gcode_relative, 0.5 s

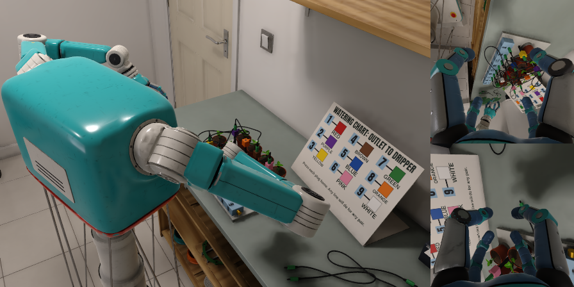R 381 -324 150, 48 -46 -75, -4 84 -54, 40, tips 0 -27 123, 26 0 123, 0 26 123, -27 0 123. L 395 254 237, 23 -49 -84, 74 65 -18, 99, tips 0 56 123, 56 0 123, 0 -56 123, -56 0 124. Base. Camera -406 -787 1003, 60 54 -59, 67 -74 0

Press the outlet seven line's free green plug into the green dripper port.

T1 G91 G1 X20.8 Y-11.7 Z-43.1 A-16.8 B33.9 C17.5 S40.0
T2 G91 G1 X0.0 Y0.0 Z0.0 A0.0 B0.0 C0.0 S99.5
